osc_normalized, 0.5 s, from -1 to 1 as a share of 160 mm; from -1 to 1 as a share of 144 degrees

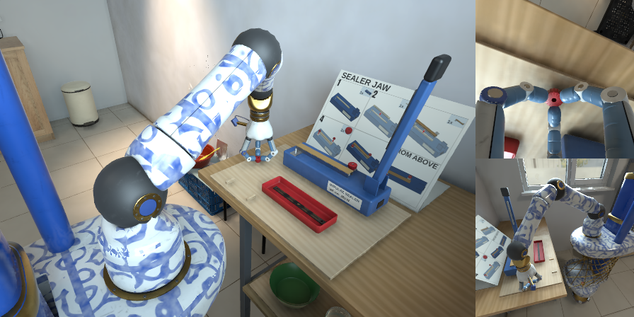R 548 257 780, -1 0 -100, 99 -15 0, 19, tips 0 -18 132, 15 8 132, -15 8 132. Base. Camera -44 -425 1355, 50 68 -54, 80 -60 -1

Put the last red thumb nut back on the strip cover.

[0.000, 0.000, 0.086, 0.000, 0.000, 0.000, 0.94, 0.000, -0.004, 0.005, 0.011, 0.007, 0.004, -0.009, 0.008, 0.011, 0.000, 0.000, 0.000]
